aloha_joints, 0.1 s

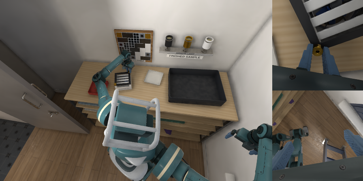R joints -2 115 17 99 118 -99 16, 361 -441 283, 0 0 -100, 0 -100 0, 110. L joints 67 67 -54 79 -102 102 18, 473 486 105, 0 1 -100, -18 98 1, 21. Torso joints 380. Base. Camera -67 -175 1055, 37 41 -84, 66 -75 -7
[1.172, 1.172, -0.950, 1.385, -1.776, 1.785, 0.322, 0.20, -0.035, 2.015, 0.303, 1.736, 2.058, -1.734, 0.284, 1.00, 0.380, 0.000, 0.000, 0.000]

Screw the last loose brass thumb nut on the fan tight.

[1.194, 1.181, -0.989, 1.388, -1.759, 1.766, -0.216, 0.00, -0.036, 2.016, 0.304, 1.736, 2.059, -1.733, 0.284, 1.00, 0.380, 0.000, 0.000, 0.000]
